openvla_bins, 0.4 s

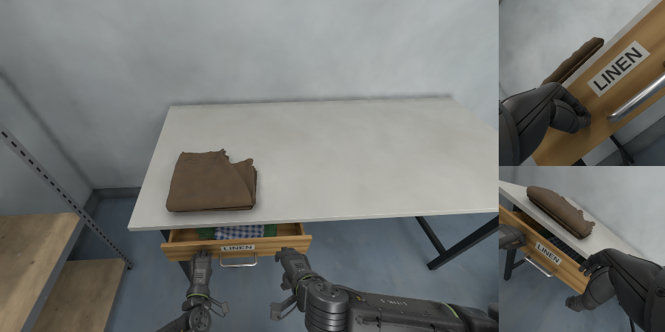R 82 271 576, -15 60 79, -10 -80 59, 49, tips 13 9 105, 18 71 106, 3 70 106, -11 71 102, -23 73 91. L -133 300 751, -1 -6 100, 2 100 6, 0, tips 12 -33 104, 18 -40 105, 4 -37 102, -10 -41 102, -23 -44 92. Base. Head 0 46. Camera 1454, 0 -70 -72

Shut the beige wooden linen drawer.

128 128 128 128 128 128 156 128 128 128 128 128 128 128 128 128 128 128 128 128 128 128 127 113 142 132 126 125 0 128 128 128 128 128 128 128 128 128 128 128 128 128 128 128 128 128 128 128 128
